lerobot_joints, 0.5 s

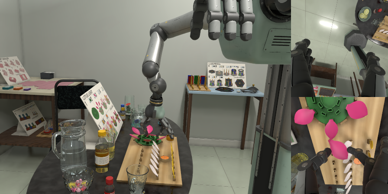R joints 72 52 -121 116 -56 -34 -18, 343 -284 102, 6 -10 -99, -97 22 -8, 36, tips 0 -28 145, 23 94 136, 0 26 146, -23 93 137. L joints 4 134 5 124 -69 40 -138, 376 414 550, 0 0 -100, 0 -100 0, 126, tips 0 76 145, 23 -74 147, 0 -74 147, -23 -74 147. Torso joints 881. Base. Camera 537 823 530, -14 -97 -22, -99 13 3
{"right_j1.pos": 72.1, "right_j2.pos": 52.1, "right_j3.pos": -120.8, "right_j4.pos": 116.2, "right_j5.pos": -55.6, "right_j6.pos": -34.2, "right_j7.pos": -18.0, "right_grip.pos": 29, "right_thumb_x.pos": 0.0, "right_thumb_y.pos": -28.5, "right_thumb_z.pos": 144.6, "right_index_x.pos": 23.0, "right_index_y.pos": 93.6, "right_index_z.pos": 136.3, "right_middle_x.pos": 0.0, "right_middle_y.pos": 25.5, "right_middle_z.pos": 146.4, "right_ring_x.pos": -23.0, "right_ring_y.pos": 92.9, "right_ring_z.pos": 136.8, "left_j1.pos": 3.8, "left_j2.pos": 133.5, "left_j3.pos": 5.2, "left_j4.pos": 123.6, "left_j5.pos": -69.2, "left_j6.pos": 40.2, "left_j7.pos": -138.1, "left_grip.pos": 100, "left_thumb_x.pos": 0.0, "left_thumb_y.pos": 75.7, "left_thumb_z.pos": 144.9, "left_index_x.pos": 23.0, "left_index_y.pos": -74.1, "left_index_z.pos": 146.5, "left_middle_x.pos": 0.0, "left_middle_y.pos": -74.1, "left_middle_z.pos": 146.5, "left_ring_x.pos": -23.0, "left_ring_y.pos": -74.1, "left_ring_z.pos": 146.5, "t1.pos": 881.3, "forward.pos": 0.0, "left.pos": 0.0, "turn_left.pos": 0.0}

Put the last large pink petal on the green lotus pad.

{"right_j1.pos": 71.5, "right_j2.pos": 58.6, "right_j3.pos": -123.3, "right_j4.pos": 116.5, "right_j5.pos": -61.5, "right_j6.pos": -36.3, "right_j7.pos": -67.3, "right_grip.pos": 17, "right_thumb_x.pos": 0.0, "right_thumb_y.pos": -25.6, "right_thumb_z.pos": 144.0, "right_index_x.pos": 23.0, "right_index_y.pos": 93.3, "right_index_z.pos": 136.6, "right_middle_x.pos": 0.0, "right_middle_y.pos": 21.7, "right_middle_z.pos": 145.7, "right_ring_x.pos": -23.0, "right_ring_y.pos": 92.8, "right_ring_z.pos": 136.9, "left_j1.pos": 3.8, "left_j2.pos": 133.5, "left_j3.pos": 5.2, "left_j4.pos": 123.6, "left_j5.pos": -69.1, "left_j6.pos": 40.2, "left_j7.pos": -138.1, "left_grip.pos": 100, "left_thumb_x.pos": 0.0, "left_thumb_y.pos": 75.7, "left_thumb_z.pos": 144.9, "left_index_x.pos": 23.0, "left_index_y.pos": -74.1, "left_index_z.pos": 146.5, "left_middle_x.pos": 0.0, "left_middle_y.pos": -74.1, "left_middle_z.pos": 146.5, "left_ring_x.pos": -23.0, "left_ring_y.pos": -74.1, "left_ring_z.pos": 146.5, "t1.pos": 881.6, "forward.pos": 0.0, "left.pos": 0.1, "turn_left.pos": 0.0}
